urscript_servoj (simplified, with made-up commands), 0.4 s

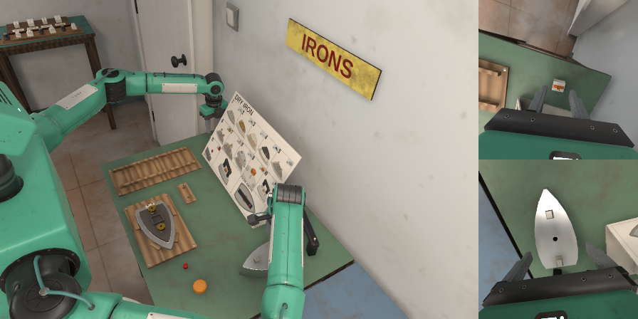R joints 81 40 -81 92 -97 93 58, 637 -218 71, 1 0 -100, 12 99 0, 110. L joints 90 40 -98 57 94 -83 -67, 751 401 54, 0 1 -100, 99 10 0, 45. Torso joints 580. Base. Camera 201 -642 936, 41 62 -67, 85 -52 4
right: servoj([1.4054, 0.7067, -1.4138, 1.6131, -1.7001, 1.6146, 1.0162])
right: rq_move(0)
left: servoj([1.5644, 0.6937, -1.7072, 1.0013, 1.6373, -1.4507, -1.1665])
left: rq_move(150)
set_torso([0.580])
set_base([0.000, 0.000, 0.0000])

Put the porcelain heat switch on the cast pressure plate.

left: servoj([1.5198, 0.6758, -1.6969, 0.9693, 1.6323, -1.4197, -1.2260])
set_base([0.000, 0.000, 0.0002])
